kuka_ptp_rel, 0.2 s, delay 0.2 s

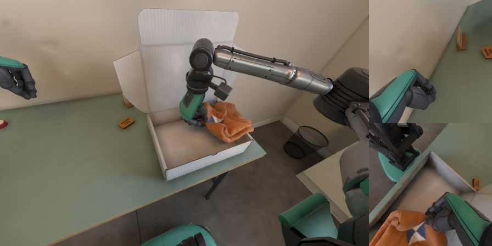R joints 99 59 -83 117 90 -96 -32, 427 -231 95, 0 -62 -79, -1 79 -62, 0, tips 14 39 125, 21 53 126, 3 51 125, -13 47 121, -28 49 109. L joints 89 50 -61 79 78 -72 -6, 656 269 148, -1 7 -100, -87 50 4, 0, tips 15 -41 124, 21 -51 125, 4 -49 125, -13 -50 122, -28 -53 109. Torso joints 179. Base. Head -22 36. Camera 170 -33 422, 61 -30 -73, -37 -93 8

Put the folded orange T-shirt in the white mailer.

R: PTP_REL {A1 -0.71, A2 -0.47, A3 -0.19, A4 0.19, A5 -0.57, A6 1.12, A7 0.64}
